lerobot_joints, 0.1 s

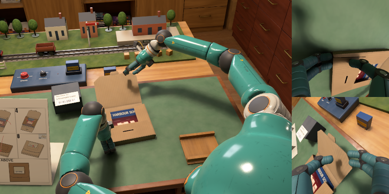R joints 76 73 -46 60 -74 56 -91, 699 -418 99, 54 36 -76, 8 -92 -39, 32, tips 0 -24 129, 12 23 130, -12 26 130. L joints 99 23 -69 65 -98 70 21, 572 -108 16, 8 -32 -94, 75 -60 27, 36, tips 0 27 127, 12 -26 131, -12 -26 131. Torso joints 413. Base. Camera 7 483 920, 42 -64 -65, -83 -55 0
{"right_j1.pos": 75.9, "right_j2.pos": 73.1, "right_j3.pos": -45.9, "right_j4.pos": 60.4, "right_j5.pos": -73.7, "right_j6.pos": 56.1, "right_j7.pos": -91.2, "right_grip.pos": 26, "right_thumb_x.pos": 0.0, "right_thumb_y.pos": -24.5, "right_thumb_z.pos": 129.5, "right_index_x.pos": 11.5, "right_index_y.pos": 23.4, "right_index_z.pos": 130.4, "right_middle_x.pos": -11.5, "right_middle_y.pos": 26.2, "right_middle_z.pos": 129.8, "left_j1.pos": 99.5, "left_j2.pos": 22.6, "left_j3.pos": -68.7, "left_j4.pos": 65.5, "left_j5.pos": -97.7, "left_j6.pos": 69.5, "left_j7.pos": 21.4, "left_grip.pos": 29, "left_thumb_x.pos": 0.0, "left_thumb_y.pos": 27.1, "left_thumb_z.pos": 127.3, "left_index_x.pos": 11.5, "left_index_y.pos": -26.2, "left_index_z.pos": 130.6, "left_middle_x.pos": -11.5, "left_middle_y.pos": -25.8, "left_middle_z.pos": 130.5, "t1.pos": 413.4, "forward.pos": 0.0, "left.pos": 0.0, "turn_left.pos": 0.0}

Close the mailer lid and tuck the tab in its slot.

{"right_j1.pos": 78.1, "right_j2.pos": 74.1, "right_j3.pos": -45.2, "right_j4.pos": 62.4, "right_j5.pos": -71.0, "right_j6.pos": 64.3, "right_j7.pos": -96.3, "right_grip.pos": 22, "right_thumb_x.pos": 0.0, "right_thumb_y.pos": -24.6, "right_thumb_z.pos": 129.2, "right_index_x.pos": 11.5, "right_index_y.pos": 23.0, "right_index_z.pos": 130.4, "right_middle_x.pos": -11.5, "right_middle_y.pos": 16.0, "right_middle_z.pos": 126.7, "left_j1.pos": 99.2, "left_j2.pos": 21.9, "left_j3.pos": -68.8, "left_j4.pos": 64.2, "left_j5.pos": -97.5, "left_j6.pos": 69.4, "left_j7.pos": 20.7, "left_grip.pos": 26, "left_thumb_x.pos": 0.0, "left_thumb_y.pos": 27.2, "left_thumb_z.pos": 129.7, "left_index_x.pos": 11.5, "left_index_y.pos": -24.0, "left_index_z.pos": 130.2, "left_middle_x.pos": -11.5, "left_middle_y.pos": -23.7, "left_middle_z.pos": 130.2, "t1.pos": 412.7, "forward.pos": 0.0, "left.pos": 0.1, "turn_left.pos": 0.0}
